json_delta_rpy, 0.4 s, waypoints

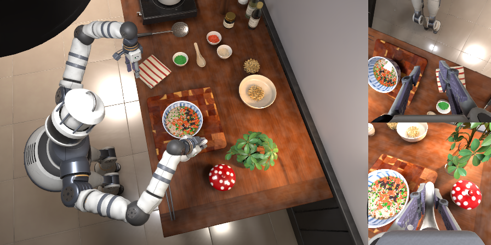R 600 -116 199, 56 20 -81, 35 -94 1, 16. L 368 282 251, -8 -20 -98, -38 91 -16, 43. Camera 423 -422 1382, 10 33 -94, 98 -22 2

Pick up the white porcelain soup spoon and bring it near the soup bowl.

{"right": {"position": {"x": -54.8, "y": 148.3, "z": -0.8}, "rotation": {"roll": 0.2, "pitch": 0.4, "yaw": 16.9}, "grip": 0.00}, "left": {"position": {"x": 33.1, "y": 49.6, "z": -38.2}, "rotation": {"roll": -6.7, "pitch": 11.4, "yaw": 19.1}}}
